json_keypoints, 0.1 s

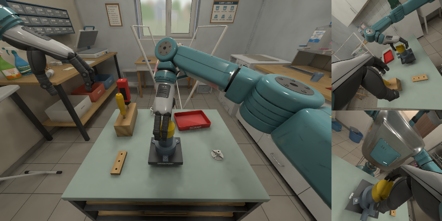R 474 2 1023, 0 0 -100, -97 25 0, 71, tips 15 3 124, 24 89 126, 6 89 126. L 491 254 1152, -1 0 -100, -42 91 0, 64, tips 15 -7 125, 24 -86 126, 6 -86 125. Base. Head 0 35. Camera 197 1 1283, 82 0 -57, 0 -100 0
{"right": {"points": [473.5, 1.6, 1143.0, 517.5, -9.6, 1023.1, 429.8, 12.8, 1023.0], "thumb": [15.0, 3.2, 124.5], "index": [23.7, 88.8, 125.7], "middle": [6.3, 88.8, 125.7]}, "left": {"points": [491.7, 253.8, 1271.5, 473.4, 291.7, 1151.6, 508.7, 215.9, 1151.4], "thumb": [15.2, -7.4, 124.5], "index": [23.7, -85.8, 125.5], "middle": [5.9, -86.4, 125.3]}, "base": [0.0, 0.0, 0.000], "head": [-0.001, 0.612]}

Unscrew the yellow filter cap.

{"right": {"points": [474.5, 0.6, 1143.0, 509.5, -27.5, 1023.1, 439.7, 28.6, 1023.0], "thumb": [15.0, 4.6, 124.2], "index": [23.6, 89.0, 125.7], "middle": [6.2, 89.7, 125.7]}, "left": {"points": [491.6, 253.1, 1271.9, 473.3, 291.3, 1152.1, 508.8, 215.1, 1151.8], "thumb": [15.4, -8.0, 124.5], "index": [23.8, -86.0, 125.5], "middle": [5.9, -86.6, 125.3]}, "base": [-0.1, -0.1, 0.000]}
